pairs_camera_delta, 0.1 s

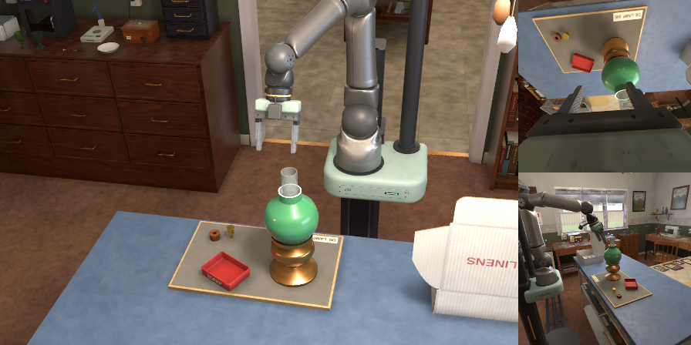R 44 -66 1553, -4 98 22, 97 9 -23, 80. Camera 1184, -7 -82 -58

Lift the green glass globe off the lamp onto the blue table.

position x=+26 y=+28 z=-26 rotation rx=-4.2 ry=-0.1 rz=+0.7
